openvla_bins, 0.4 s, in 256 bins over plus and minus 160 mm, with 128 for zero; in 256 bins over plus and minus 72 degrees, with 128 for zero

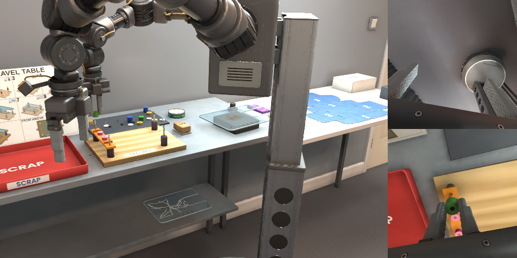R -369 -65 1446, -1 93 36, 85 -18 50, 21. L -271 36 864, -1 93 36, 16 -36 92, 110. Base. Camera 1453, 2 -93 -36

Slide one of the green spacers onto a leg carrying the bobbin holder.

127 131 126 128 128 128 36 128 128 128 128 128 128 255 128 128 128
